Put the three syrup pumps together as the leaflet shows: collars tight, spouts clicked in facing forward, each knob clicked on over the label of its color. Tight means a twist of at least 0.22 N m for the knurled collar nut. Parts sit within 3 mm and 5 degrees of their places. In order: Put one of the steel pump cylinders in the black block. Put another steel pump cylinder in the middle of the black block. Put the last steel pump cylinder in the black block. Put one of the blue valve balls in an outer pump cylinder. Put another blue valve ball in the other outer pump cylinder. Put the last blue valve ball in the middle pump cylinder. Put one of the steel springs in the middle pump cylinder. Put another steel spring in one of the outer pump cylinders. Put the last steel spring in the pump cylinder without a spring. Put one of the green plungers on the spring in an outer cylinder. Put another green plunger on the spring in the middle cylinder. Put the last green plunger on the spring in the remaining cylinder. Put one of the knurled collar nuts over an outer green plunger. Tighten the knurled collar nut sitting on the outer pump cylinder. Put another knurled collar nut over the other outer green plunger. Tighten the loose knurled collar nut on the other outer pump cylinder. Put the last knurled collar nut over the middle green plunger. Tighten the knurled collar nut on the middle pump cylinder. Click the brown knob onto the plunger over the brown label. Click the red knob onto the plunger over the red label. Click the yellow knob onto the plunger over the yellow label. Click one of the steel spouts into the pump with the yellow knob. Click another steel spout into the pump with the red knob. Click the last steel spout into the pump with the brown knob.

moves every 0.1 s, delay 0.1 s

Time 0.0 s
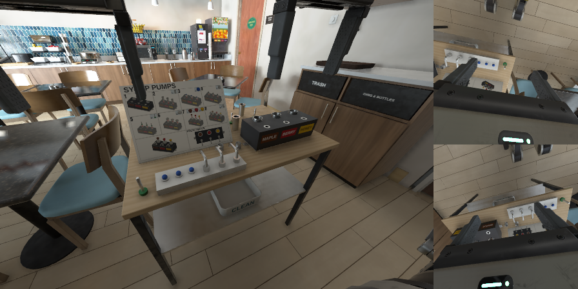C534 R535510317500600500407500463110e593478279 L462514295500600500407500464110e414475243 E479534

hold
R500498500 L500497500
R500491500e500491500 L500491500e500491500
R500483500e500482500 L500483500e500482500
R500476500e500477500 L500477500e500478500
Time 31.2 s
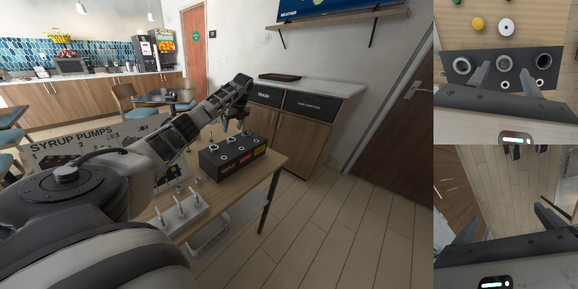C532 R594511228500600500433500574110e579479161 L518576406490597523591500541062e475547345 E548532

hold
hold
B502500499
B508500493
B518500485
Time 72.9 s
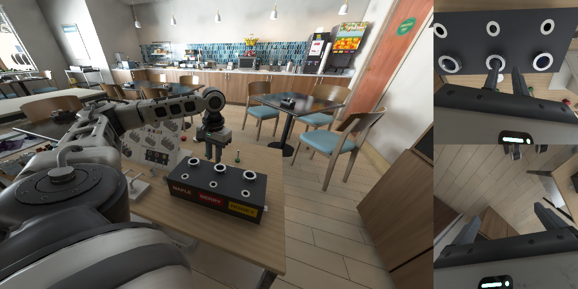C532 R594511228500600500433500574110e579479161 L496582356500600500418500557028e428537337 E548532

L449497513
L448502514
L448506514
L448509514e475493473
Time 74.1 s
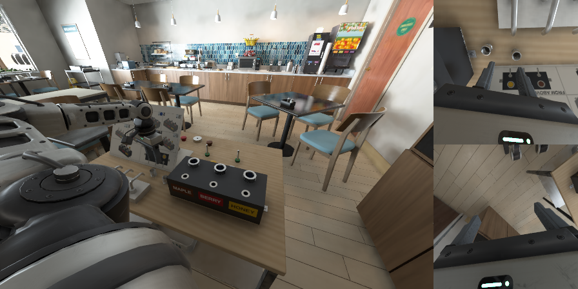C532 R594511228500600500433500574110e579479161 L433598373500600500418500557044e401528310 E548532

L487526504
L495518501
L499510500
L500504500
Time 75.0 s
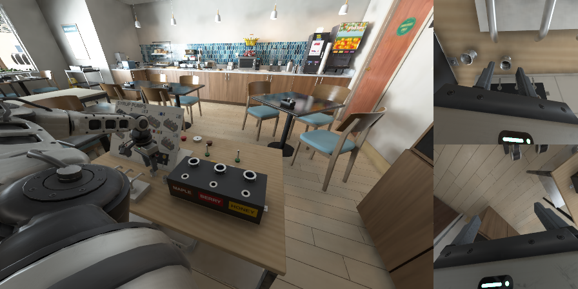C532 R594511228500600500433500574110e579479161 L428608374500600500418500557044e402528311 E548532

L499512499
L500509500
L500505500
hold
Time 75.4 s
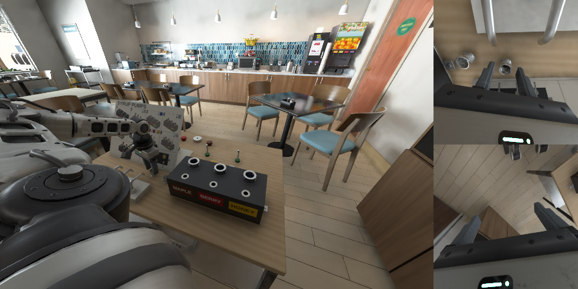C532 R594511228500600500433500574110e579479161 L428612374500600500418500557044e402529312 E548532

hold
L500500500500500500470
hold
hold
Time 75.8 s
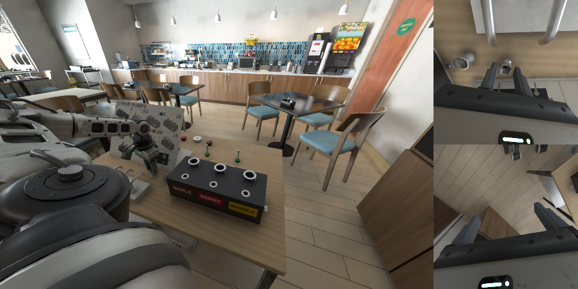C532 R594511228500600500433500574110e579479161 L428613374500600500418500557024e402529312 E548532

hold
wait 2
L502491500
L506481499
L516471496e496499493
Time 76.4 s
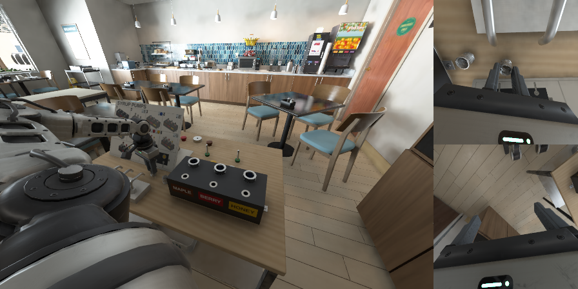C532 R594511228500600500433500574110e579479161 L428612374500600500418500557024e402529312 E548532

L525466493e497500495
L534463491e500500500
L541464490e503500505
L545467489e507505512
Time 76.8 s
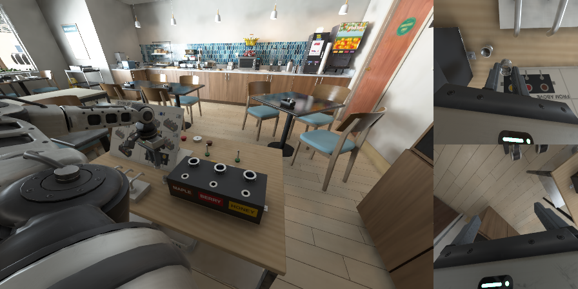C532 R594510228500600500433500574110e579479161 L438597371500600501418500557024e401528310 E548532

L547470488
L549472488
L549475487
L550477487
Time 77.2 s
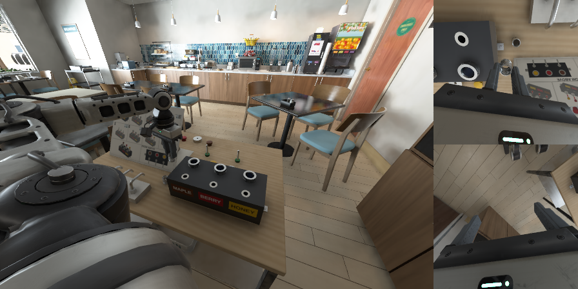C532 R594511228500600500433500574110e579479161 L458584366500600501418500557024e405530317 E548532

L551479486
L553482486
L553486487
L552492487
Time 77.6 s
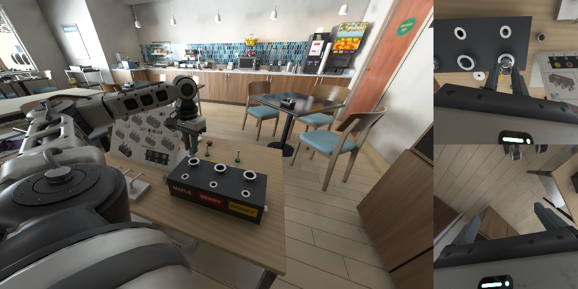C532 R594511228500600500433500574110e579479161 L480575360500600500418500557024e416533329 E548532

L548499488
L538509490
L526517493
L513518497
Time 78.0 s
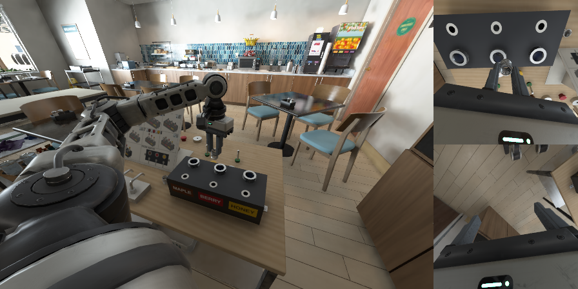C532 R594511228500600500433500574110e579479161 L498573356500600500418500557024e432537339 E548532

L504515499
L501508500
hold
L500500500
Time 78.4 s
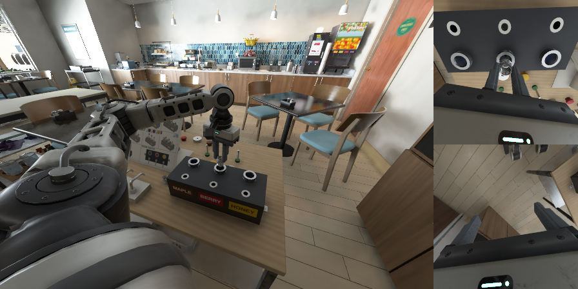C532 R594511228500600500433500574110e579479161 L504580354500600500418500557024e434538340 E548532

hold
L500501500
L499505499
L499508499
L499509499
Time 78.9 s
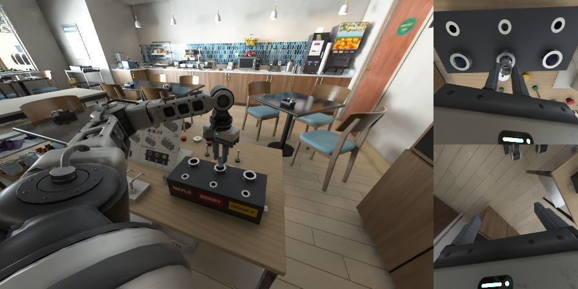C532 R594511228500600500433500574110e579479161 L503582354500600500418500557024e434539340 E548532

L500510500
L500512500
L500513500
L500511500
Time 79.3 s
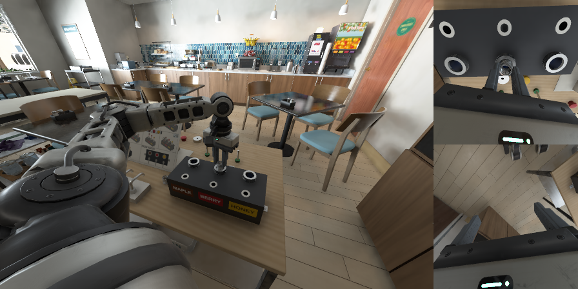C532 R594511228500600500433500574110e579479161 L503586354500600500418500557024e433539340 E548532

L500508500
hold
hold
hold
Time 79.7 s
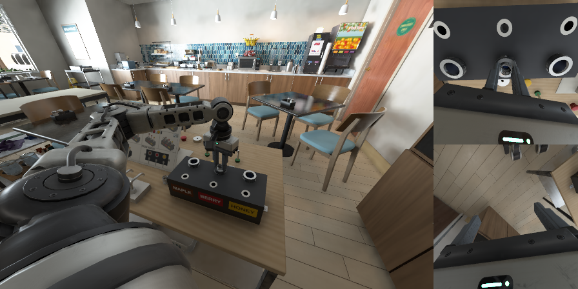C532 R594511228500600500433500574110e579479161 L503589354500600500418500557024e433540340 E548532

L500500500500500500510
hold
hold
hold
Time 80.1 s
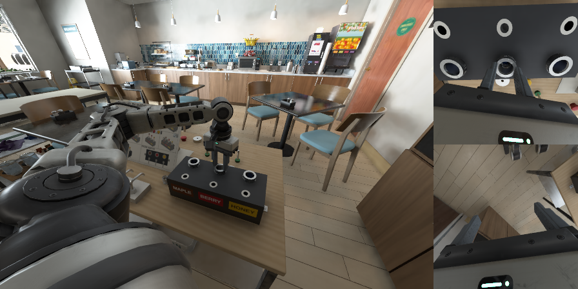C532 R594511228500600500433500574110e579479161 L503589354500600500418500557034e433540340 E548532

L497497500500502500500
L493491501500505500500
L485487503500510500510
L475487504500517500500
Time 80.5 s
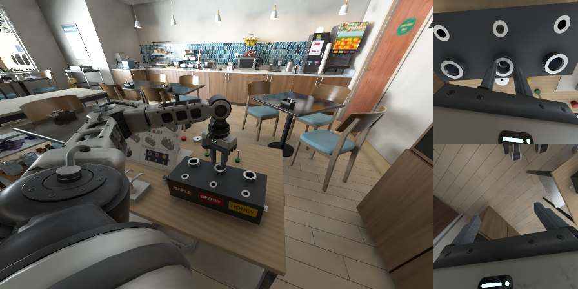C532 R594511228500600500433500574110e579479161 L501587354500600500421500561036e431539339 E548532

L463489506500523500500
L454492507500529500500
L450497507500532500500
L449501508500534500500e466488470
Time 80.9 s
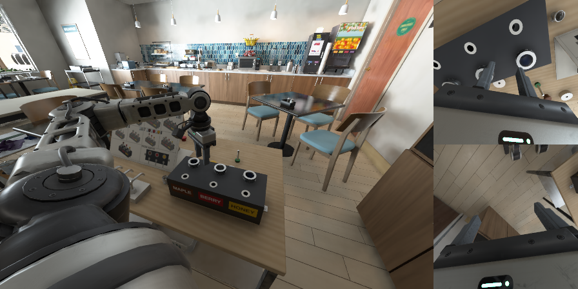C532 R594511228500600500433500574110e579479161 L485583357501600500448500586044e420535332 E548532

L448505508500535501500e470491469
L448508508500535501500
L449514508500534500500
L451521507500532500500
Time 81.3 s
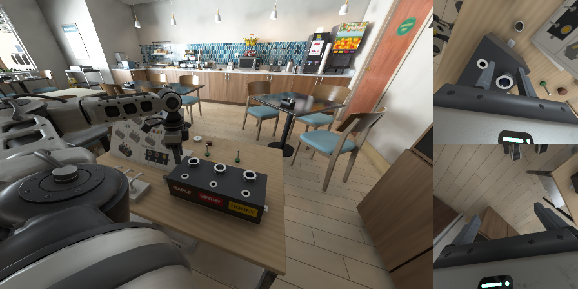C532 R594511228500600500433500574110e579479161 L462585360500600500497500600044e406530318 E548532

L458527506500527501500
L469532505500520501500
L482534503500513500500
L492533501
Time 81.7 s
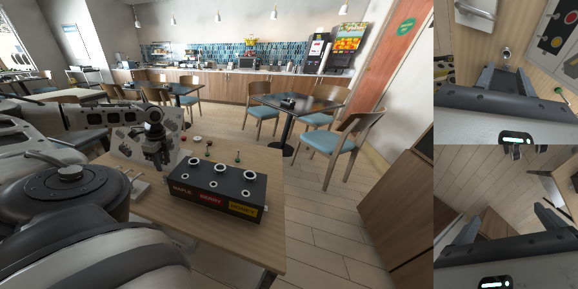C532 R594511228500600500433500574110e579479161 L446598363500600500532500595044e401526309 E548532

L498527500
L500518500
L501510500
hold
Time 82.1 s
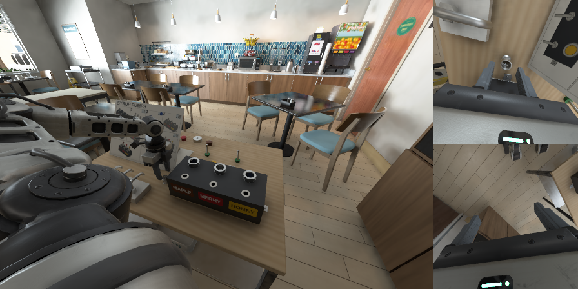C532 R594511228500600500433500574110e579479161 L445607363500600500534500594044e402527311 E548532

hold
hold
L500507501
L499513501
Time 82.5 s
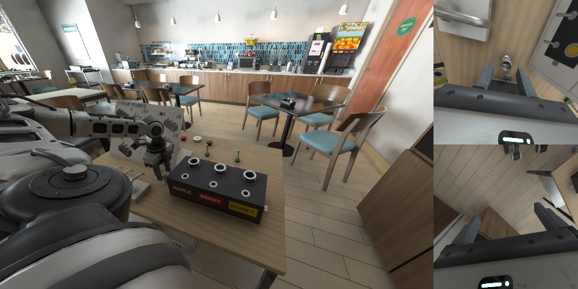C532 R594511228500600500433500574110e579479161 L445608363500600500534500594044e402527312 E548532

L499512501
L500507500
hold
hold
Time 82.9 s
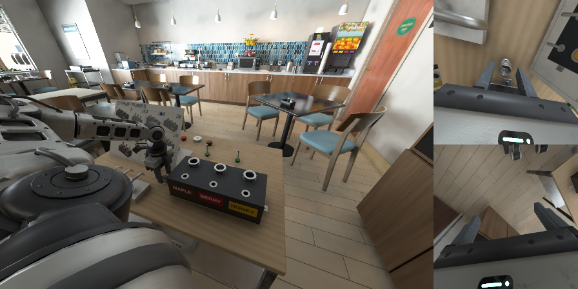C532 R594511228500600500433500574110e579479161 L445613363500600500534500594044e403527313 E548532

hold
L500500500500500500470
hold
hold
hold
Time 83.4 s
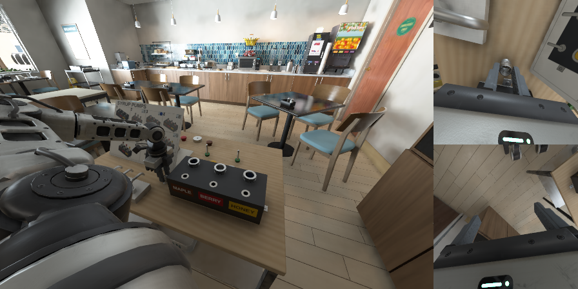C532 R594511228500600500433500574110e579479161 L445613363500600500534500594025e403527313 E548532

hold
hold
L500491500e497503496
L500480500
L500468500
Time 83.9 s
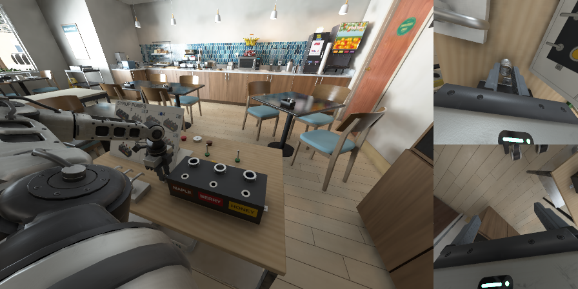C532 R594511228500600500433500574110e579479161 L445610363500600500534500594025e402528312 E548532

L501461500
L503460500500502500500
L508463499500504500500
L521466496499510500500
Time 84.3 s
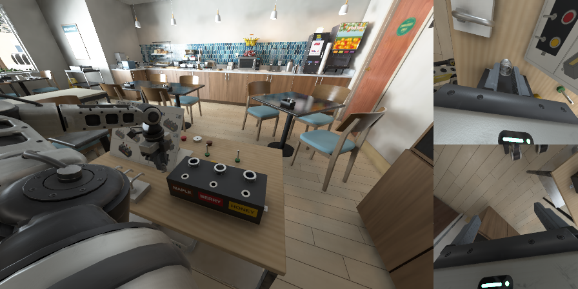C532 R594511228500600500433500574110e579479161 L446596363500600500535499594025e400527309 E548532

L537468492499516500500
L550473489500522501500
L558477487500526500500
L562482487500527500500
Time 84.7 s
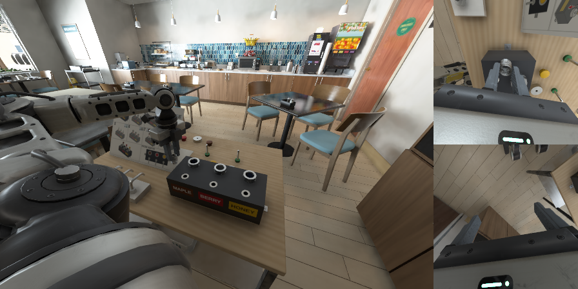C532 R594511228500600500433500574110e579479161 L463581359499600500559500581025e404528315 E548532

L563486487500528500500
L564489486499529500500
L565491486499529499500
L565494486500528499500e557511534
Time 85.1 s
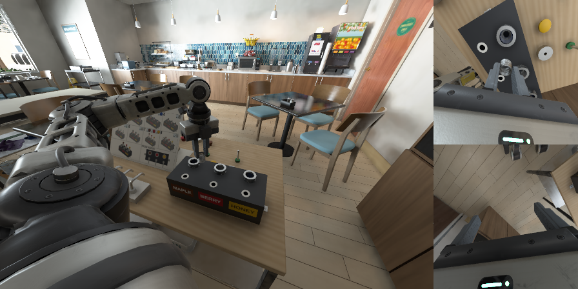C532 R594511228500600500433500574110e579479161 L490575353499600500587501549025e420534332 E548532

L564497486500528500500
L560500487500527500500
L555505488500525499500
L545508490500520499500
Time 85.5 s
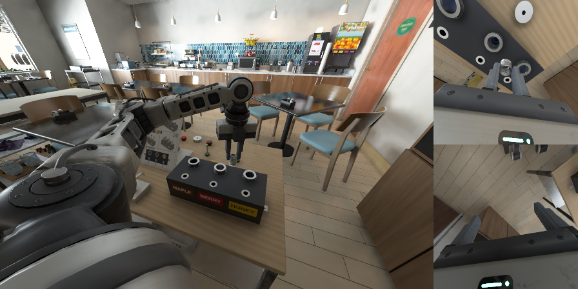C532 R594510228500600500433500574110e579479161 L514574348499600500599501515025e445539344 E548532

L533511492500514499500
L519513496500508499500
L508512498500504499500
L502507500
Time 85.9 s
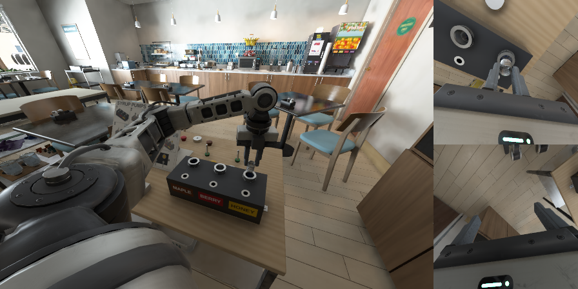C532 R594510228500600500433500574110e579479161 L529579345500600500600500492025e459541347 E548532

L500502500
hold
hold
L499504499
L499508499
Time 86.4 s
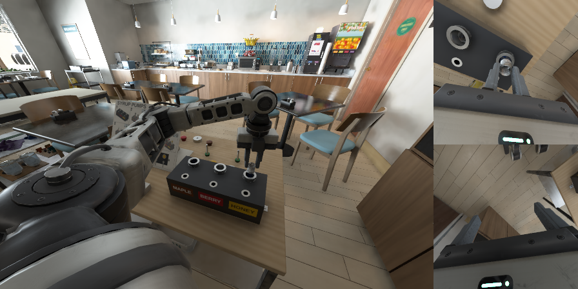C532 R594510228500600500433500574110e579479161 L530580345500600500600500491025e459542347 E548532

L499510499
L500510500
L500512500
L500513500
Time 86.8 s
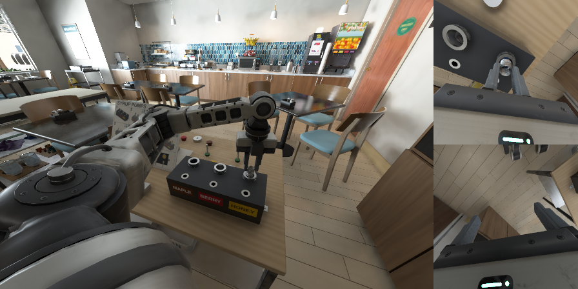C532 R594510228500600500433500574110e579479161 L529584345500600500600500491025e458544346 E548532

L500511500
L500508500
hold
hold
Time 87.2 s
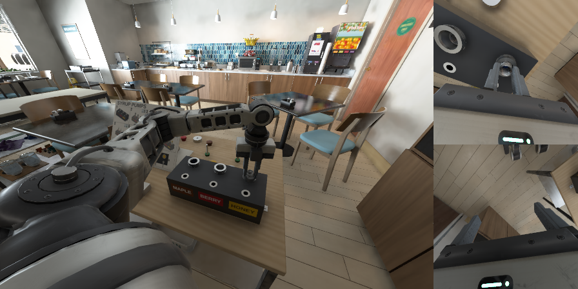C532 R594510228500600500433500574110e579479161 L529589345500600500600500491025e458545346 E548532

hold
L500500500500500500510
hold
hold
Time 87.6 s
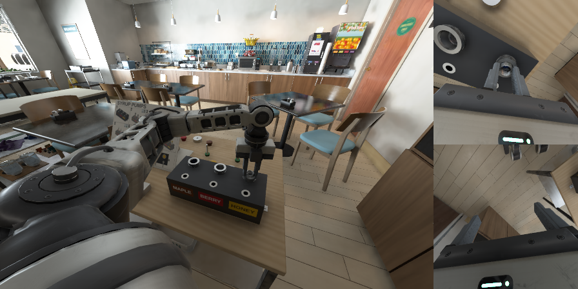C532 R594510228500600500433500574110e579479161 L529589345500600500600500491035e458545346 E548532

hold
L500496500
L500489500
L500485500500500500509
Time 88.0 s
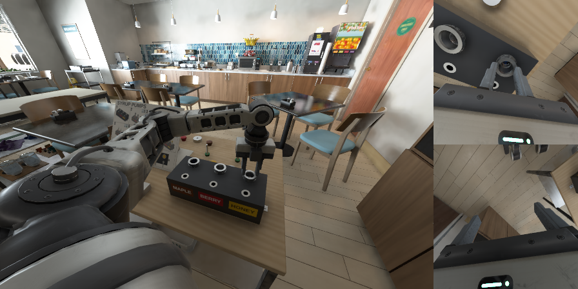C532 R594510228500600500433500574110e579479161 L529588345500600500600500491035e458545346 E548532

L500486500
L500490500
hold
hold
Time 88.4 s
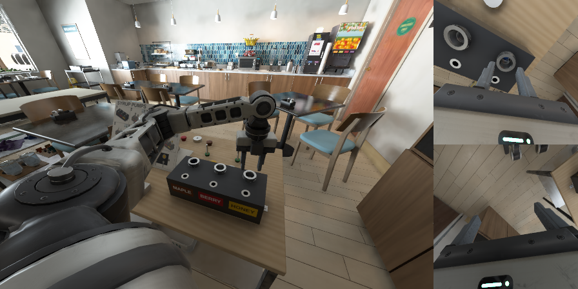C532 R594510228500600500433500574110e579479161 L529583345500600500600500491044e458543346 E548532

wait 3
B498500497
B494500488
B489500475
L501499499 B483501462
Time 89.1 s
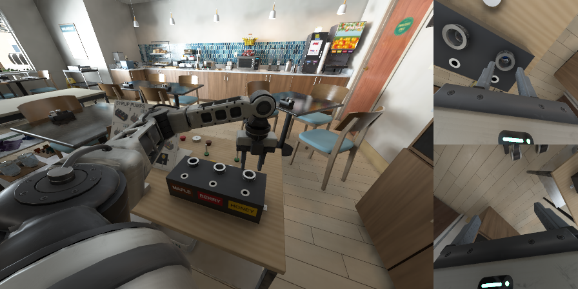C533 R594510228500600500433500574110e579479161 L529583345500600500600500491044e458543346 E548532

R500500498 B477501451
B472501442
L500500499 B469502434
B466502428
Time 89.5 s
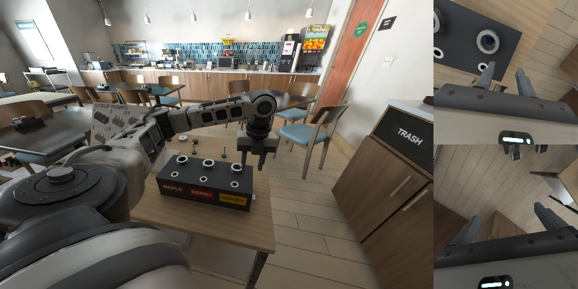C533 R594511228500600500433500574110e576479158 L529583344500600499600500491044e461543346 E548532

B465503424
B464503423
B465503425
B467502429
